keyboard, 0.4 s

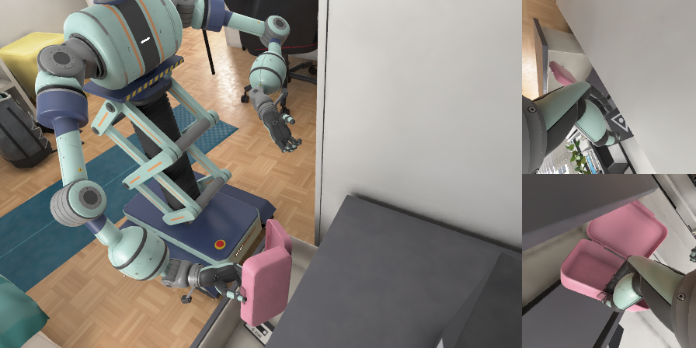R -123 821 388, 68 -16 -72, 73 17 66, 0, tips 15 36 124, 21 47 124, 4 51 125, -13 53 121. L 35 582 750, 36 -50 -79, -19 -87 46, 44, tips 15 -17 124, 21 -76 125, 4 -76 125, -12 -77 121. Camera 1385, -7 70 71, 99 10 0

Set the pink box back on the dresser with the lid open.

R> a3 r73 w9 i11 e7 j3 thumb 1 0 -1 index 0 2 1 L> x1
